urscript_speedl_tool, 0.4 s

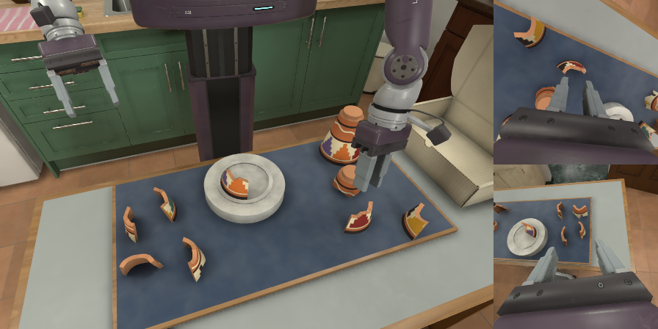R -294 326 469, 35 69 -63, -87 0 -49, 70. L 246 438 374, -6 95 -31, -87 -20 -44, 29. Camera 561, 1 72 69, 100 -1 0

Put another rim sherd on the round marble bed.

speedl(in_tool([0.001, 0.000, 0.001, 0.00, 0.00, 0.00]), a=5) # right
rq_move(65) # right
speedl(in_tool([0.159, -0.184, 0.050, -0.41, 0.45, 0.57]), a=5) # left
rq_move(175) # left
